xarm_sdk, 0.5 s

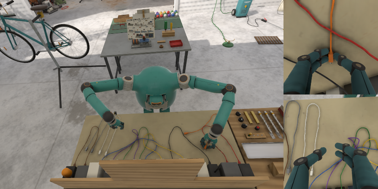R 367 -307 993, -22 6 -97, 1 100 6, 22, tips 0 -20 146, 12 19 147, -12 19 146. L 478 363 868, 6 -10 -99, 60 80 -5, 11, tips 0 15 146, 12 -13 146, -12 -13 147. Base. Camera 974 -5 2038, -67 -9 -74, -2 99 -10
right.set_servo_cartesian([367.2, -307.0, 992.9, 176.5, -12.9, 180.0])
right.set_gripper_position(146)
right.move_thumb(0.0, -19.9, 145.6)
right.move_index(11.5, 18.7, 146.7)
right.move_middle(-11.5, 18.8, 146.5)
left.set_servo_cartesian([478.3, 362.7, 867.9, -177.4, 6.0, 143.2])
left.set_gripper_position(73)
left.move_thumb(0.0, 15.0, 145.5)
left.move_index(11.5, -13.2, 146.5)
left.move_middle(-11.5, -12.8, 146.7)
base.move(0.0, 0.0, 0.0)

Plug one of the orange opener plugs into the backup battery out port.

right.set_servo_cartesian([367.7, -306.8, 993.4, 176.5, -12.8, 180.0])
right.set_gripper_position(147)
right.move_thumb(0.0, -19.2, 145.7)
right.move_index(11.5, 18.5, 146.7)
right.move_middle(-11.5, 18.4, 146.4)
left.set_servo_cartesian([477.1, 360.9, 865.0, -176.8, 5.9, 143.2])
left.set_gripper_position(0)
left.move_thumb(0.0, 8.0, 143.7)
left.move_index(11.5, -8.1, 145.9)
left.move_middle(-11.5, -6.3, 145.0)
